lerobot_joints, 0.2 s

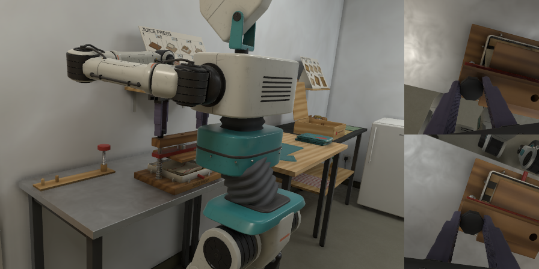R joints 105 46 -93 124 -78 90 65, 354 -161 210, 0 0 -100, -23 97 0, 36. L joints 95 29 -83 120 -81 96 -63, 342 74 210, 0 0 -100, 43 -90 0, 36. Torso joints 360. Base. Camera -505 806 450, 65 -73 -21, -74 -67 7
{"right_j1.pos": 104.6, "right_j2.pos": 46.2, "right_j3.pos": -93.0, "right_j4.pos": 124.5, "right_j5.pos": -77.6, "right_j6.pos": 90.5, "right_j7.pos": 64.6, "right_grip.pos": 28, "left_j1.pos": 95.2, "left_j2.pos": 28.8, "left_j3.pos": -82.6, "left_j4.pos": 119.5, "left_j5.pos": -81.2, "left_j6.pos": 96.2, "left_j7.pos": -63.0, "left_grip.pos": 28, "t1.pos": 360.4, "forward.pos": 0.0, "left.pos": 0.0, "turn_left.pos": 0.0}

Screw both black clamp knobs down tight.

{"right_j1.pos": 105.0, "right_j2.pos": 46.3, "right_j3.pos": -93.3, "right_j4.pos": 124.7, "right_j5.pos": -77.5, "right_j6.pos": 90.3, "right_j7.pos": 74.1, "right_grip.pos": 0, "left_j1.pos": 94.6, "left_j2.pos": 28.7, "left_j3.pos": -82.0, "left_j4.pos": 119.5, "left_j5.pos": -81.4, "left_j6.pos": 96.7, "left_j7.pos": -72.5, "left_grip.pos": 0, "t1.pos": 360.4, "forward.pos": 0.0, "left.pos": 0.0, "turn_left.pos": 0.0}
